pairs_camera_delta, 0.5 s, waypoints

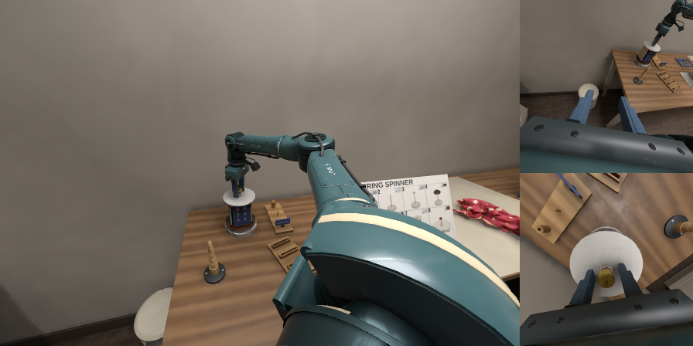R -85 76 727, 0 89 45, -34 42 -84, 41. L -444 196 138, 7 14 99, 100 3 -8, 45. Base. Head -56 26. Camera 1437, 0 -89 -45

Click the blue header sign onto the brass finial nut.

R: position x=+20 y=-41 z=-22 rotation rx=+0.1 ry=-1.6 rz=-2.2 grip=-12 | L: position x=+0 y=+0 z=+0 | base forward=+0 left=+0 turn_left=+0.0
